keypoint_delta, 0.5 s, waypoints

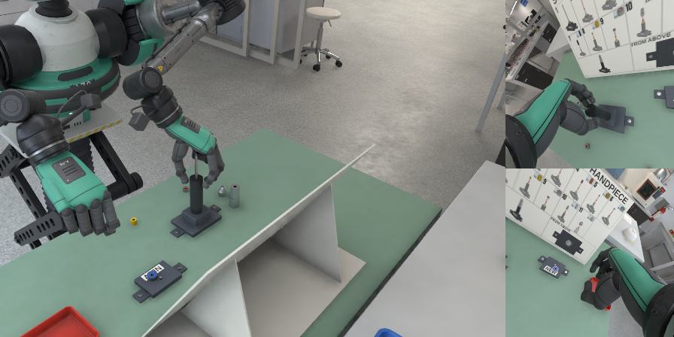R -222 505 567, 7 100 3, 77 -3 -64, 9, tips 17 30 107, 18 65 108, 7 43 74, -10 40 66, -22 39 60. L -83 543 776, -1 100 0, -100 -1 6, 29, tips 15 -24 124, 24 -68 125, 5 -68 125, -10 -41 58, -22 -41 52. Base. Camera 656, 3 55 84, 100 -6 0

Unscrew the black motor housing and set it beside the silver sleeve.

R500499501496501502503501496t500499500i500500500m500500500r500500499l500500500 L499499501532501538467500461t500500500i499500500m501499500r500500505l501502506 B500500500
